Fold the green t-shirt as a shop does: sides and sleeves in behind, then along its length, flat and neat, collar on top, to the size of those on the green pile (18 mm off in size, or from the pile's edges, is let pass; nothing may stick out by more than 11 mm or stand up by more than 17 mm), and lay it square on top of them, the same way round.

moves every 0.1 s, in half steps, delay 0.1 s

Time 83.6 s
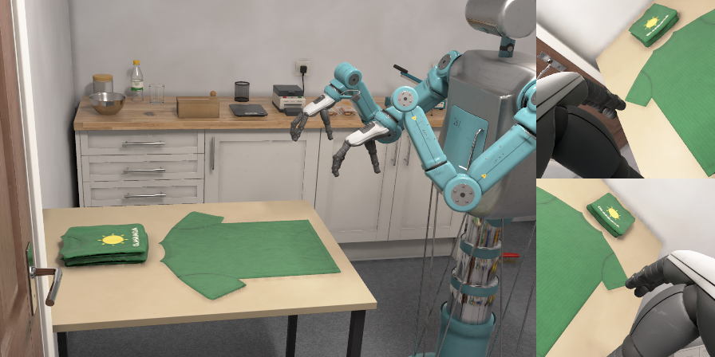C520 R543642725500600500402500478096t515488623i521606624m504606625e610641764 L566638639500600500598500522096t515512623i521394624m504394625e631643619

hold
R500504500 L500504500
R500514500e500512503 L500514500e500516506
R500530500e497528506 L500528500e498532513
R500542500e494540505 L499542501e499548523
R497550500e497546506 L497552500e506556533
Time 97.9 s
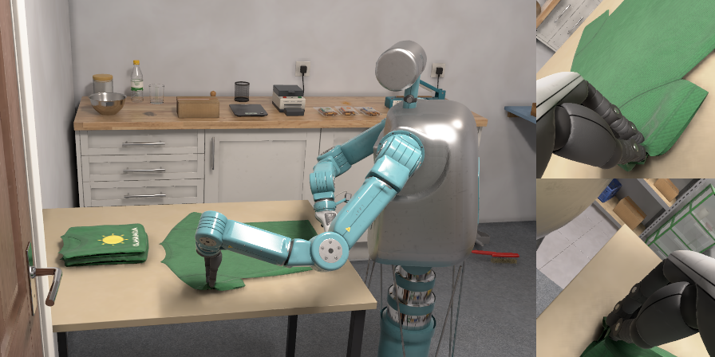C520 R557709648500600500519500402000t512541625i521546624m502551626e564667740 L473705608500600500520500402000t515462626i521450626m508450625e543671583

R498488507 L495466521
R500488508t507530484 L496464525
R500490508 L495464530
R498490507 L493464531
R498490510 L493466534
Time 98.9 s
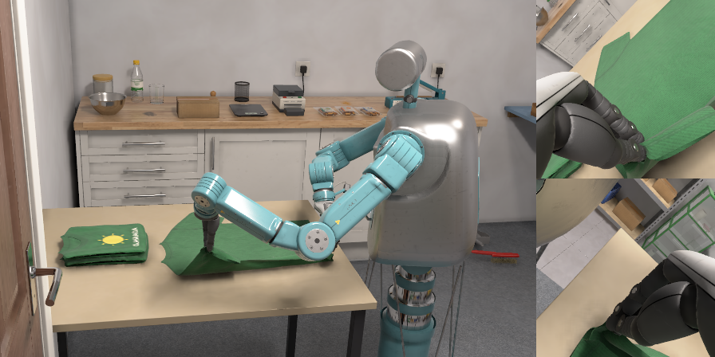C520 R556703652500600500519500402000t512546623i521543623m501551626e563664745 L470687624500600500520500402000t515462626i521450626m508450625e534666590

R498494513 L488472546
R497494514 L490476548
R497496514 L491482549
R498498513 L491488546
R500500508 L493494528
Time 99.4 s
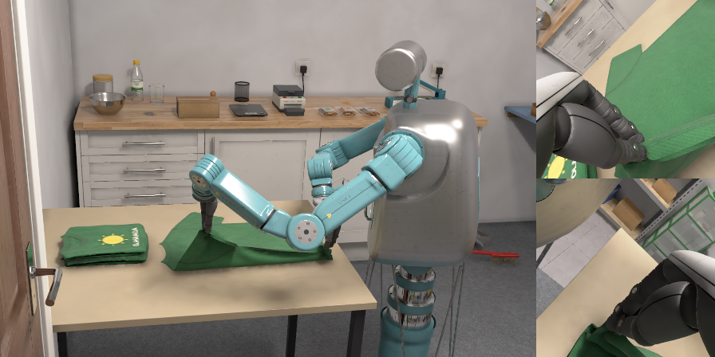C520 R555701656500600500519500402000t512546623i521543623m501551626e563664748 L467681636500600500520500402000t515462626i521450626m508450625e529664597

L497498511
hold
hold
hold
hold
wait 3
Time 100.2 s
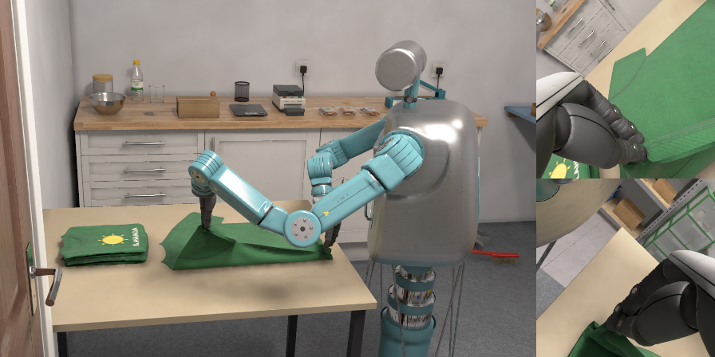C520 R555702657500600500519500402000t512546623i521543623m501551626e564664748 L467680639500600500520500402000t515462626i521450626m508450625e528664598

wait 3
R500500508 L495502518
R499500517 L491506538
R496500520 L490510548
R497500517 L491514546
R497502514 L491518544
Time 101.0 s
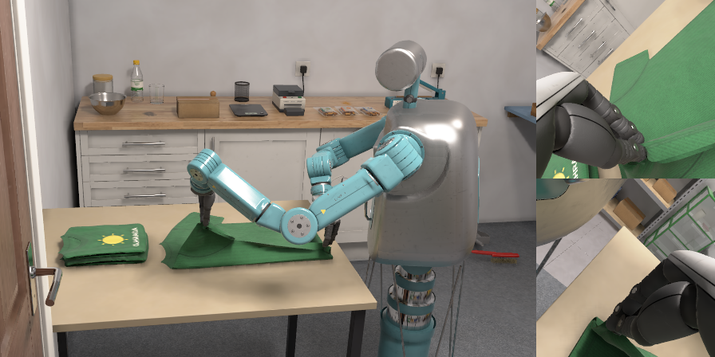C520 R555702660500600500519500402000t512546623i521543623m501551626e564664752 L465682647500600500520500402000t515462626i521450626m508450625e527664603

R498504513 L491520544
R498504513 L491524544
R498506513 L491526541
R497506511 L491528541
R497506511 L491528538
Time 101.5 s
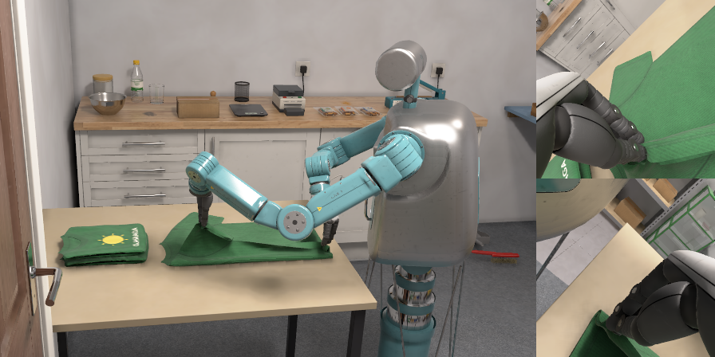C520 R554703663500600500519500402000t512546623i521543623m501551626e565664754 L463688658500600500520500402000t515462626i521450626m508450625e526665610

R498506510 L492530535
R500508511 L493530531
R498508510 L495532530
R500508508 L493532528
R498510507 L496532525
